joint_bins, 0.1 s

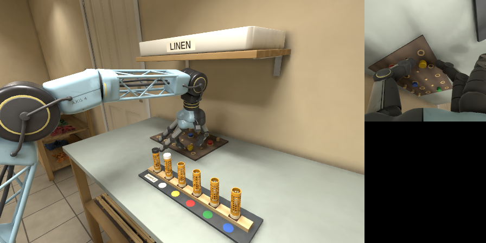R joints -6 20 0 75 12 80 -154, 746 126 58, 7 21 -97, -93 36 2, 48, tips 0 -37 176, 30 124 157, 0 35 178, -30 125 157. Torso joints 78. Camera 358 -481 416, 48 81 -33, 85 -52 -5

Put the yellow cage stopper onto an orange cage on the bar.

126 132 129 122 125 131 128 82 128 128 128 128 128 128 128 128 128 128 128 128 128
